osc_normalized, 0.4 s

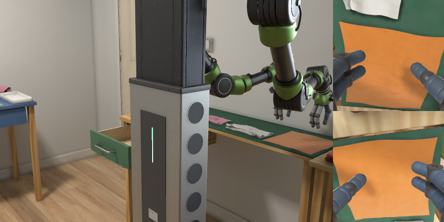R 708 -84 897, -1 0 -100, -100 3 1, 60, tips 0 -39 145, 12 38 146, -12 39 146. L 710 100 897, 0 0 -100, 100 2 0, 60, tips 0 39 146, 12 -39 146, -12 -39 147. Base. Camera -820 -828 1337, 63 74 -24, 76 -64 0

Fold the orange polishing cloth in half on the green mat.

[0.022, -0.003, -0.216, 0.000, 0.000, 0.000, -0.01, 0.000, 0.000, 0.000, 0.000, 0.000, 0.000, 0.000, 0.000, 0.000, 0.027, -0.004, -0.216, 0.001, 0.005, 0.000, -0.01, 0.000, 0.000, 0.000, 0.000, 0.000, 0.000, 0.000, 0.000, 0.000, 0.000, 0.000, 0.000]
